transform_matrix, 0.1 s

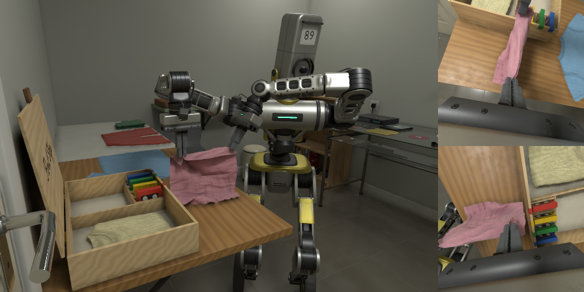R 453 -338 170, -1 1 -100, 58 -81 -1, 2. L 342 -195 166, 31 -43 -85, -81 -58 0, 2. Base. Camera 1257 -110 423, -95 -14 -27, -14 99 1
right matrix: 0.813 0.583 -0.006 0.453 0.583 -0.813 0.005 -0.338 -0.002 -0.008 -1.000 0.170; gripper: 0.002
left matrix: 0.495 -0.812 0.309 0.342 -0.690 -0.584 -0.428 -0.195 0.528 -0.001 -0.849 0.166; gripper: 0.002
base: 0.000 0.000 0.000

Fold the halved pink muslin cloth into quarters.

right matrix: 0.813 0.582 -0.007 0.443 0.582 -0.813 0.005 -0.346 -0.003 -0.008 -1.000 0.157; gripper: 0.004
left matrix: 0.495 -0.812 0.309 0.331 -0.690 -0.583 -0.429 -0.203 0.528 -0.001 -0.849 0.153; gripper: 0.004
